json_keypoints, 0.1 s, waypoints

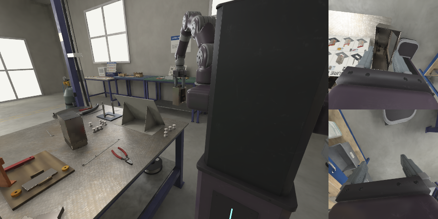R 339 -242 307, 0 0 -100, 0 100 0, 94. L 376 528 336, -1 -1 -100, 0 -100 1, 54. Base. Camera -548 -15 527, 75 57 -33, 60 -80 -2
{"right": {"points": [338.7, -241.8, 426.8, 338.5, -299.0, 306.9, 338.5, -185.0, 306.7]}, "left": {"points": [377.6, 528.9, 456.0, 376.4, 491.4, 336.2, 376.2, 565.1, 335.8]}, "base": [0.0, 0.0, 0.000]}

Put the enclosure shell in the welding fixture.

{"right": {"points": [338.5, -241.9, 426.8, 338.4, -299.0, 306.9, 338.4, -185.0, 306.8]}, "left": {"points": [377.4, 529.2, 457.6, 376.3, 496.7, 337.8, 376.1, 560.2, 337.4]}, "base": [40.2, 0.5, 0.040]}
